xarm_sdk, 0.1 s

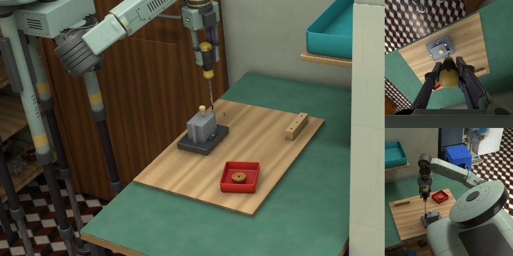R 640 41 267, 0 0 -100, 39 92 1, 31. Base. Camera 1503 -1283 1008, -49 70 -52, 85 52 -11
arm.set_servo_cartesian([640.5, 40.8, 266.8, 179.7, 0.0, 157.0])
arm.set_gripper_position(218)
base.move(0.0, 0.0, 0.0)

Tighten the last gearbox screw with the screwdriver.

arm.set_servo_cartesian([640.2, 39.1, 267.4, 179.9, 0.0, 187.0])
arm.set_gripper_position(0)
base.move(-0.1, -0.2, 0.0)
